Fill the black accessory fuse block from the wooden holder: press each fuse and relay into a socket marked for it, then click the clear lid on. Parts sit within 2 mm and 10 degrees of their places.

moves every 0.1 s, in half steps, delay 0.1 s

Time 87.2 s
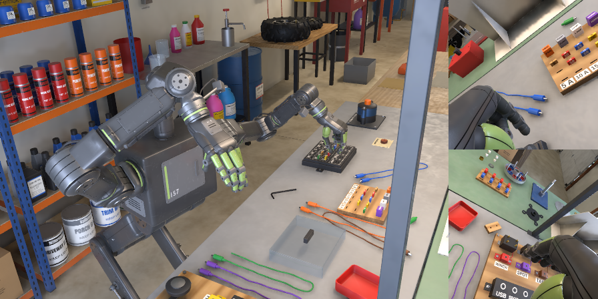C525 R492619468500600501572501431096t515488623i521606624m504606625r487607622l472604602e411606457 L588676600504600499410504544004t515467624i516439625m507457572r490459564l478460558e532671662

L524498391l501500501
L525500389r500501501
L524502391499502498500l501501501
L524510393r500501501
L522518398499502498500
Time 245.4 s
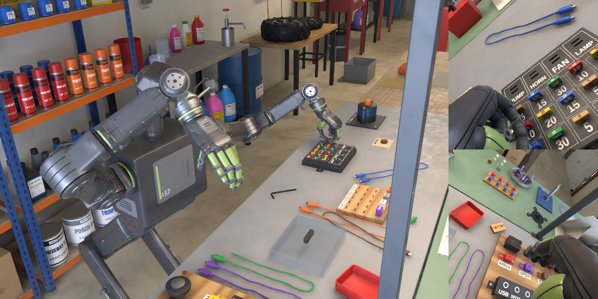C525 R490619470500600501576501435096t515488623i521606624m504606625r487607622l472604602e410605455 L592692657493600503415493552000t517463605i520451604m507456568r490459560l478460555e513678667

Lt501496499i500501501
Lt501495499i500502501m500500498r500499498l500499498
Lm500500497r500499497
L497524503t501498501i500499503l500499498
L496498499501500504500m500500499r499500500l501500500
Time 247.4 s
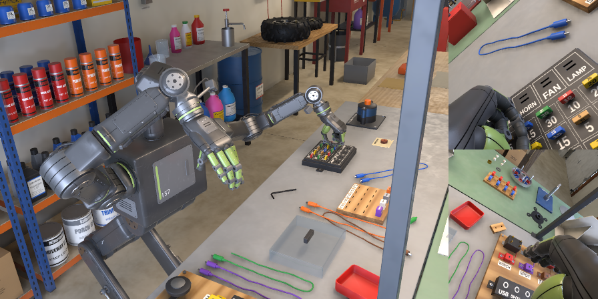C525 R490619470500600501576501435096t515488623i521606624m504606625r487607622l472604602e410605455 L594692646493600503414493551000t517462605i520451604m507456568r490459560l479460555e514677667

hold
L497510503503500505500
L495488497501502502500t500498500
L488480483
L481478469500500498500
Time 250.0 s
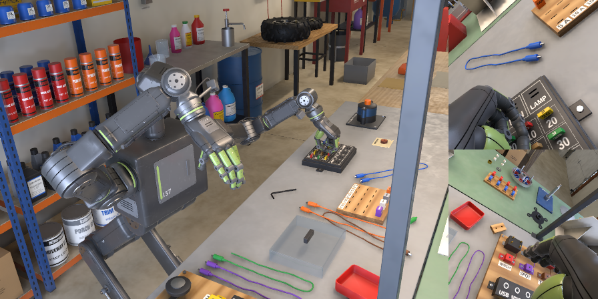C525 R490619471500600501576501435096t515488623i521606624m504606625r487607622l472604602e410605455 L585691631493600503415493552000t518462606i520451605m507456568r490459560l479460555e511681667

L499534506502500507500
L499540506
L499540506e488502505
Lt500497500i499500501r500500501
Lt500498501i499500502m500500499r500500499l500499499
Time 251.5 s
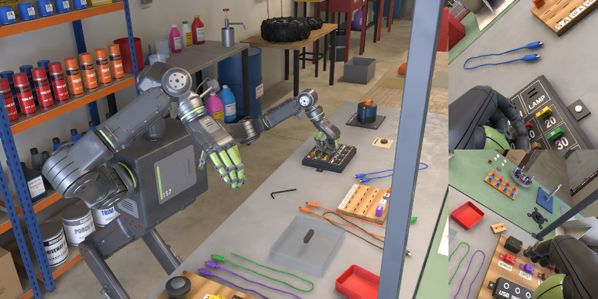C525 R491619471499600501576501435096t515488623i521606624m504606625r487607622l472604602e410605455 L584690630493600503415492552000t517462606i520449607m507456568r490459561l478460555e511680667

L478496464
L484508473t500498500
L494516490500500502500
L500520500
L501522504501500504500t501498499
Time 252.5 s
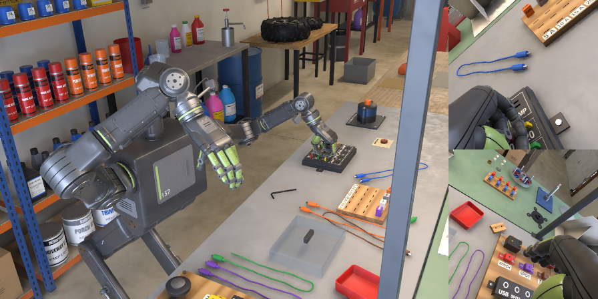C525 R489619470500600501576501435096t515488623i521606624m504606625r487607622l472604602e410605455 L581692624493600503415493552000t517462604i520451604m507456568r490459561l478460555e510682667

hold
L497510503503498503500
L496488501502500500500t501498501
L498478500500500498500t500499500
L499470498
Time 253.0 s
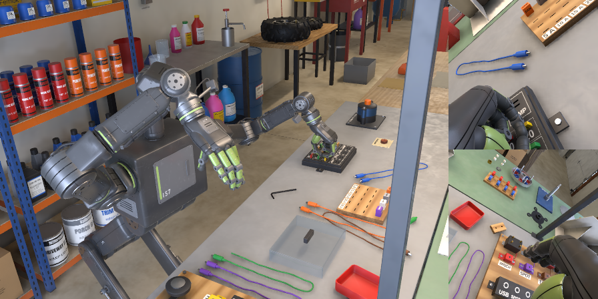C525 R491620471499600501576501435096t515488623i521606624m504606625r487607622l472604602e410606455 L580691624493600503415492552000t517462606i520449606m507456568r490459561l478460555e511682667

L497464497
L497458497t500498499
L499456498
L500458500
L500474500
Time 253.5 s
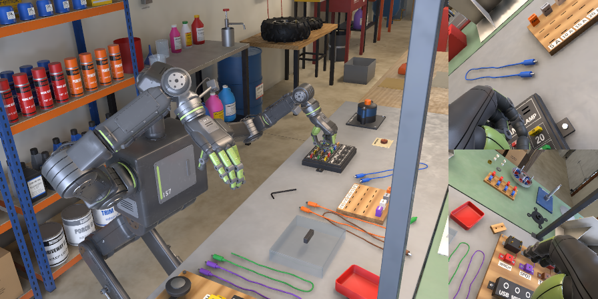C525 R490619471499600501576501435096t515488623i521606624m504606625r487607622l472604602e410606455 L580681624493600503415493552000t517462606i520450606m507456568r490459561l478460555e515677666

Li500501500
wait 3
Lt501497499i500502500
Lt501501503i499498503m500501503
Lt501514514i498479517m499501520r500500501
Lt499533519i500461520m497477548r500500502l501500501
Lt497544513i503456512m497451552l500500502
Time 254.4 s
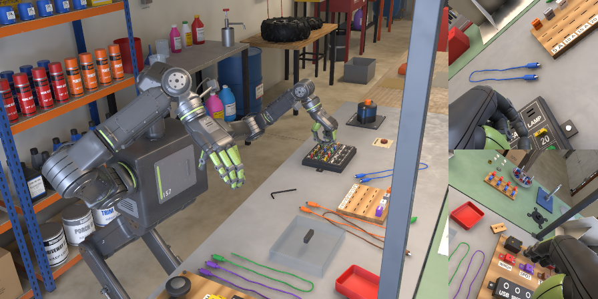C525 R491619471499600501576501435096t515488623i521606624m504606625r487607622l472604602e410606455 L580679624493600503415492552006t518469615i517438619m506458581r490459561l478460555e515676666

Lt498536504i505466500m500445534r500500502l500500503
Li505482497m502463510r500500502
Lt500508498m503480500
Lm501489499r500500502l500500501
Lt499495501i500504501m500503500r500501502l501501502
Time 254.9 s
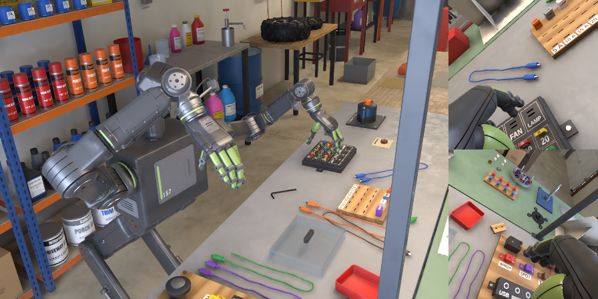C525 R491619471499600501576501435096t515488623i521606624m504606625r487607622l472604602e410606455 L580679624493600503415492552096t515511623i524395624m506398626r490459564l478460558e515676666

L502492492t500484501i500512501m500512500
L504486482i500513501e508480502
L511484464t500488500i500511500m500511500
L520486443t500489500i500510500m500512500
L526490424499500498500t500486500i500510500m500512500
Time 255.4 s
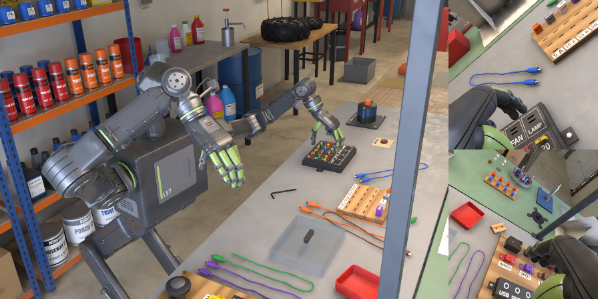C525 R491619471499600501576501435096t515488623i521606624m504606625r487607622l472604602e410606455 L582677618493600503415492552069t515495624i523410626m506411626r490460566l479461560e519670666

L531492413499500496500t500487500i500510500m500512500
L532494409499500496500t500490500i500510500m500512500
L532496409497500495500t500491500i500512500m500512500
L532496409497500495500t500492500i500512500m500506500
L532496409497500495500t500497500i500507500m500504500
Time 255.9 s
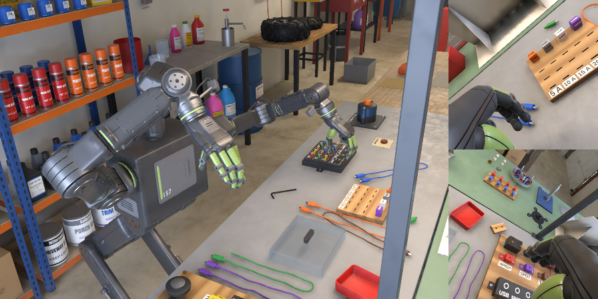C525 R491619471499600501576501435096t515488623i521606624m504606625r487607622l472604602e410606455 L590676597495600502415495552037t515479625i524425626m506429626r490460566l479461560e528658662

L532498409497502495500i500502500
L532498409497502495500t500497499i500503499m500504499r500500499l500500499
L532496409497500495500t500498500i500501500m500501500r499500500e538446443
L530496409497500495500e538454437
L530500409497500495500r500500501e535454430
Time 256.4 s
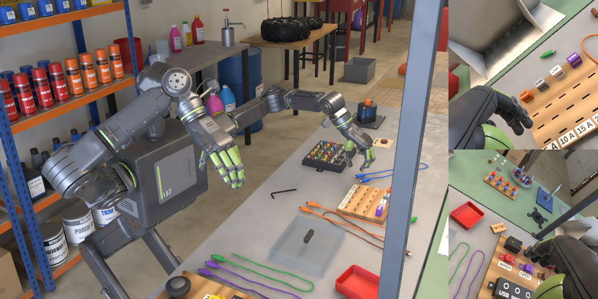C525 R491619471499600501576501435096t515488623i521606624m504606625r487607622l472604602e410605455 L600676571499600500415499553025t515473624i524433626m506434625r490460566l479461559e541637645

L532500409497500495500m500499500
L532506411497500495500
L529512412497500495500l500500501e524464417
L524524427e515466428
L516532450e511480445
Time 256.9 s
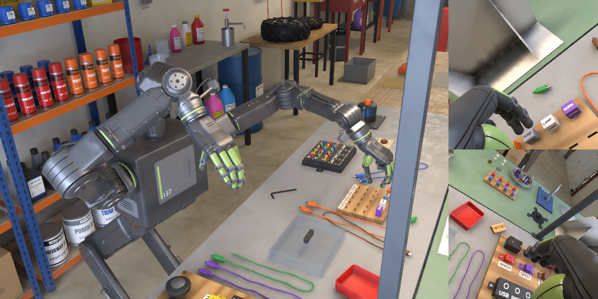C525 R491620471499600501576501435096t515488623i521606624m504606625r487607622l472604602e410605455 L609679546502600499415502553026t515474625i524433626m506433625r490460566l479461560e548626624

L508530475499500498500e507496471
L502520492
L498508501
L498502501
hold
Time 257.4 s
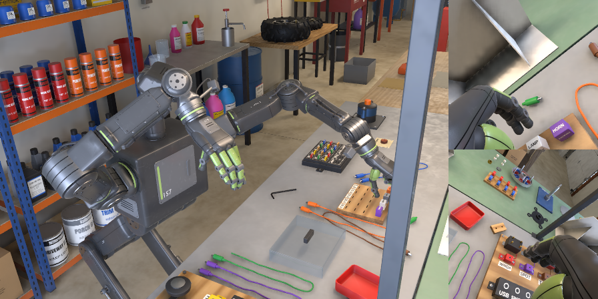C525 R491619471499600501576501435096t515488623i521606624m504606625r487607622l472604602e410605455 L611685542502600498415503553026t515474625i524433626m506433625r490460566l479461560e549626620

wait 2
L498496501
hold
L497496503
L495496503
hold
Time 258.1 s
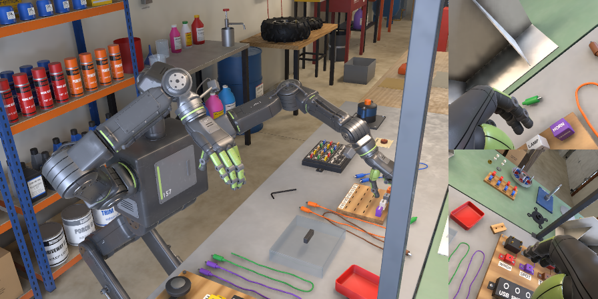C525 R491620471499600501576501435096t515488623i521606624m504606625r487607622l472604602e410605455 L611685542502600498415503553026t515474625i524433626m506433625r490460566l479461560e548626620

hold
L500504500
L500512500e499496494
L500518500e499494494
L498516500e499494494
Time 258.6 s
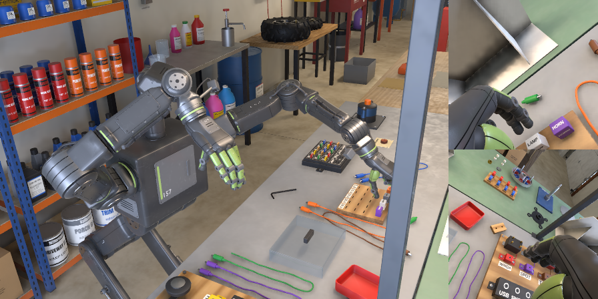C525 R491620471499600501576501435096t515488623i521606624m504606625r487607622l472604602e410605455 L611688542502600498415503553026t515474625i524433626m506433625r490460566l479461560e548626620

L498514500
L498512500
L498506500
L496504501
L496500501
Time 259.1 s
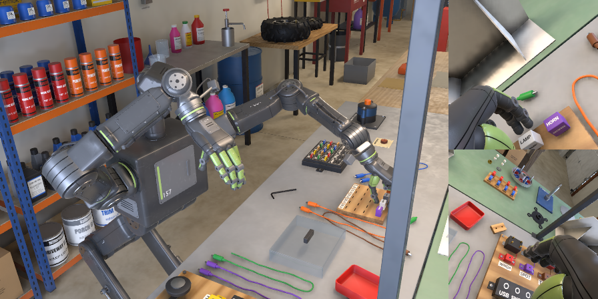C525 R491620471499600501576501435096t515488623i521606624m504606625r487607622l472604602e410605455 L611691542502600498415503553026t515474625i524433626m506433625r490460566l479461560e549626619

hold
Lt500494500i500507500m500505500
hold
Li500507500m500505500
Lt500495500i500507500m500506500
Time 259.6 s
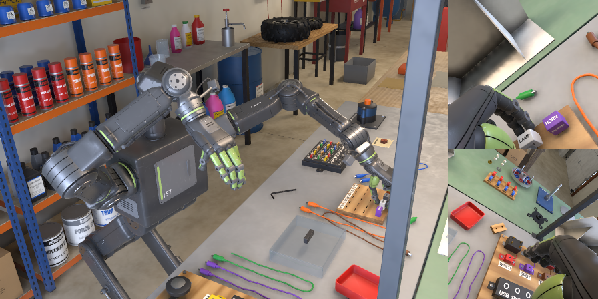C525 R491620471499600501576501435096t515488623i521606624m504606625r487607622l472604602e410605455 L611692542502600498415503553015t515469625i524439626m506437626r490460566l479461560e549626619

Lt500495500i500507500m500505500
Lt500499500i500504499m500501500
Lt501490497i499506497m500504498r500500499l500500499
Lt502481493i498510496m500507496r500500497l501500497
Lt503475490i497512495m499510495
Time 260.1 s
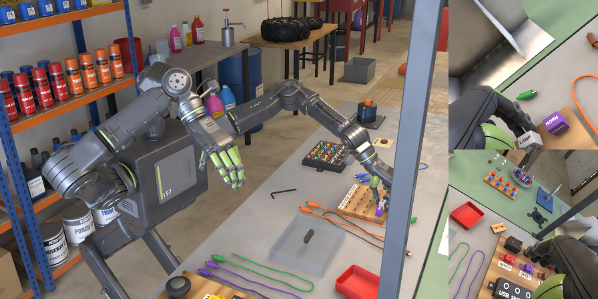C525 R491620471499600501576501435096t515488623i521606624m504606625r487607622l472604602e410605455 L611691542502600498415503553011t515467625i524442626m506440625r490460565l479461559e549626619

Li497513495m499510495r500500497l501499497
Li497515495m499511495r500500497l501499497
Lr500500497
Lr500500497l500500498
Li497515494r500500497l500500498
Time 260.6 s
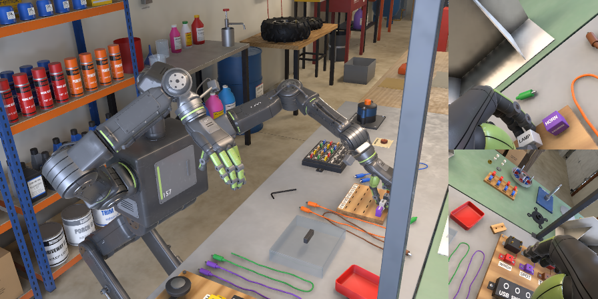C525 R491620471499600501576501435096t515488623i521606624m504606625r487607622l472604602e410605455 L611692542502600498415503553010t515466624i524442626m506440625r490460561l479460555e549626619

hold
L498494500r500499497l500499498
L498486500
L497468503
L493448511r499499499l500499499
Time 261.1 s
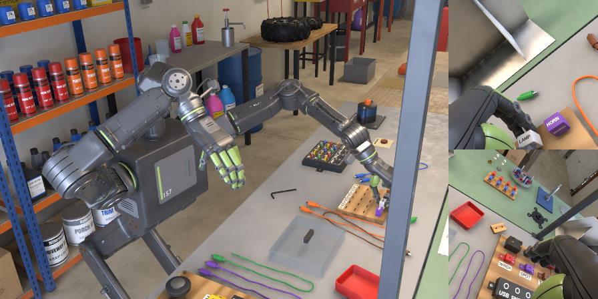C525 R491620471499600501576501435096t515488623i521606624m504606625r487607622l472604602e410605455 L611689542502600498415503553010t515467624i524442626m506441625r491459557l479459552e548625619

L488440534
L480442565
L476454591500498500500t503476491r500499499
L473472603
L472486607
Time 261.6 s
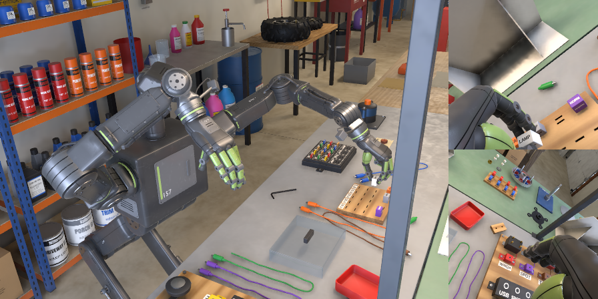C525 R491619471499600501576501435096t515488623i521606624m504606625r487607622l472604602e410605455 L606676560503600498415504552010t515467624i524442626m506441625r490458556l478459551e541627638

L472494608
L472498608
L470500606501498502500
L470502606
L471502604e465622535
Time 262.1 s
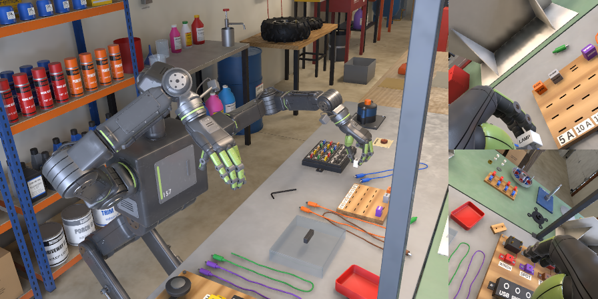C525 R491619471499600501576501435096t515488623i521606624m504606625r487607622l472604602e410606455 L599676589503600497414504551010t515467624i524442626m506441625r490458556l478459551e531652659

L470506606e464610522
L472512607
L476524593
L482534568
L489534538
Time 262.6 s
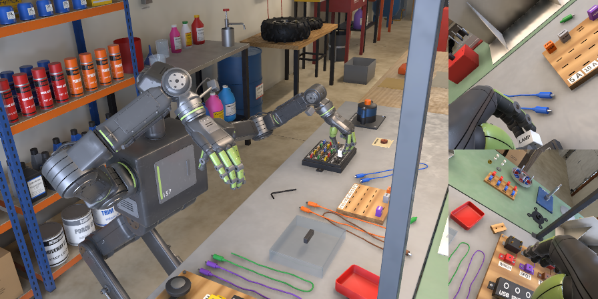C525 R491619471499600501576501435096t515488623i521606624m504606625r487607622l472604602e410606455 L593681614503600497414504551010t515467624i524442626m506441625r490458556l478459551e522677662

L496526516
L500512502
hold
L498500500
hold
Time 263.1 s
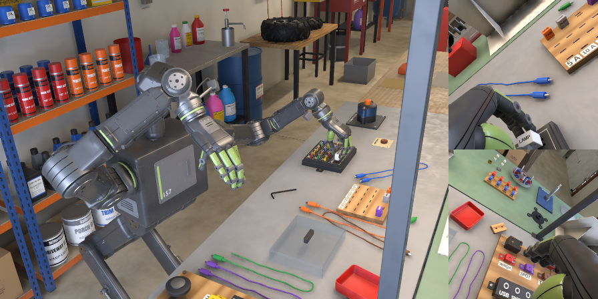C525 R491619471499600501576501435096t515488623i521606624m504606625r487607622l472604602e410606455 L593685616503600498414503551010t515467624i524442626m506441625r490458556l478459551e520680662

hold
hold
hold
L501498496
hold
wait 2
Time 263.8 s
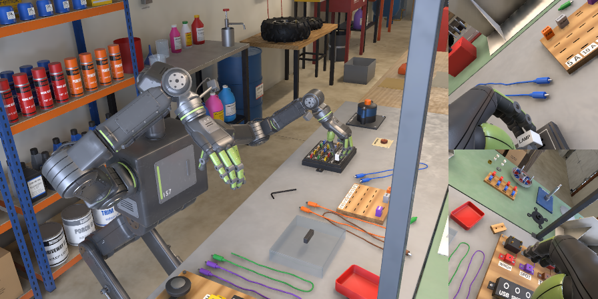C525 R491619471499600501576501435096t515488623i521606624m504606625r487607622l472604602e410606455 L593685616503600498414503551010t515467624i524442626m506441625r490458556l478459551e520680662

L497500497498492501500
L497502497498486501500
L496502499498488500500
L498502500
L498506500500500500500
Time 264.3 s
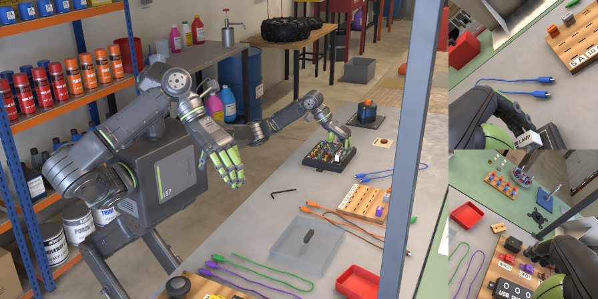C525 R491619471499600501576501435096t515488623i521606624m504606625r487607622l472604602e410606455 L593686616503600497411504545010t515467624i524442626m506441625r490458556l478459551e519682662

L498510500
hold
hold
L500510500501500502500t505472489i496517493m500512495r500499500
L500516500501500504500t506467485i496519491m499514493
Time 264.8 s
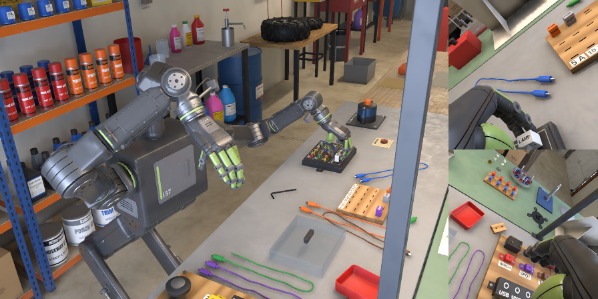C525 R490619471499600501576501435096t515488623i521606624m504606625r487607622l472604602e410605455 L593686616503600497411504545010t515467624i524442626m506441625r490458556l478459551e519682662

L500530502t506466484i496520491m499515493
L500544502502500507500
L500542502t504466484i493517493m499515493
hold
hold
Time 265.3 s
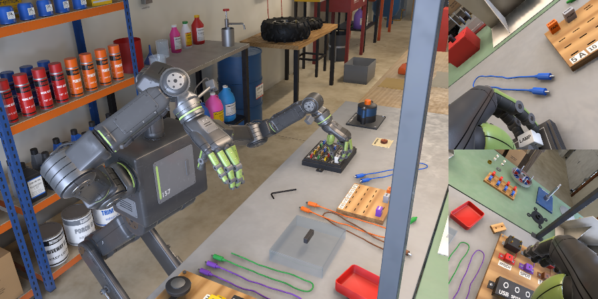C525 R490619471500600501576501435096t515488623i521606624m504606625r487607622l472604602e410605455 L593688616501600497411503545009t516467624i527443626m505441625r490457556l478459551e519682662

hold
L501522502501500502500t503474490i497514495m501512495
L500510502500500500500t501491498i499505499m501504499
L500502500t500501500i500499500m500499500
L498496500500500500500t500503500i500497500m499497500
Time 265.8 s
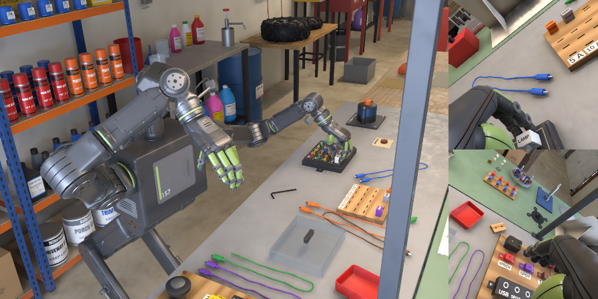C525 R490619471500600501576501435096t515488623i521606624m504606625r487607622l472604602e410606455 L593688616502600497411503545011t514467624i525442626m504440625r490457556l478459551e519683662

L498490500t500505499i500495499m499495499
L499480498t500507500i500490499m501492500r500502503l500500503
L503462488t501505500i499492499m502495500r500503504l500501503
L510450476t501502501i499496500r500502507l501502506
L525452448500502498500
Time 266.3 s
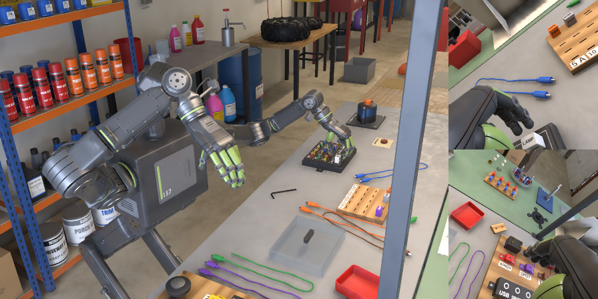C525 R491619471499600501576501435096t515488623i521606624m504606625r487607622l472604602e410606455 L593683614502600497411503545027t515474624i524432625m505432625r490459560l478459554e522677661

L539462423t500499500m501501500r500500504l500500503
L546476412502502499500r500500502l500500502
L549486409502504499500m501500500r500500502
L549492407500506498500
L550494405l500500501e535378447
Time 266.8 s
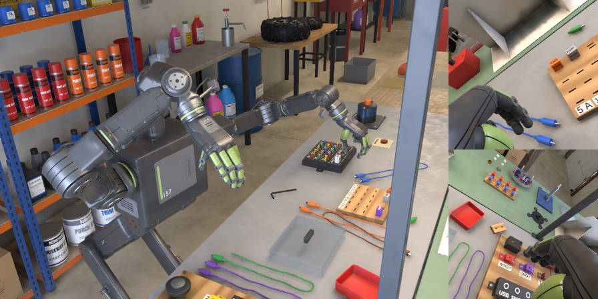C525 R491619471499600501576501435096t515488623i521606624m504606625r487607622l472604602e410606455 L605676593502600499412502548026t515474624i524433625m506433625r490460565l479461559e533646657

L547498406498504500500
L548504403498506500500
L550510405499506498500
L544518410
L533528430499502498500
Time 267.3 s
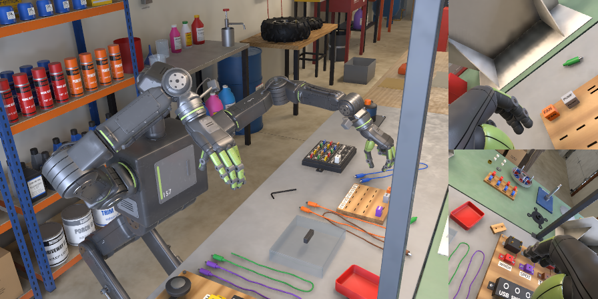C525 R491620471499600501576501435096t515488623i521606624m504606625r487607622l472604602e410605455 L618678569502600499414502552026t515474624i524433625m507432625r490460566l478460559e543626634

L521536454499502498500
L509532480
L501518494
L498506500
L496500501
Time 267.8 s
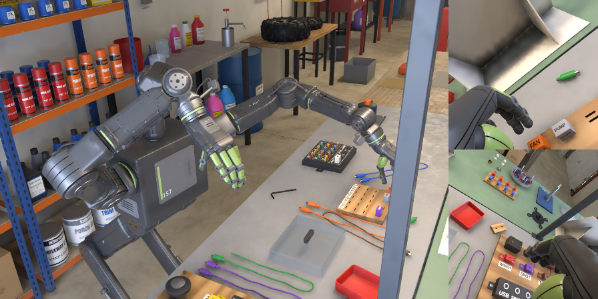C525 R491619471499600501576501435096t515488623i521606624m504606625r487607622l472604602e410605455 L622685560503600498415503552026t515474624i524433625m507432625r490460566l478460559e547627627

hold
L498498500
L498498500
L498504500
L498510501
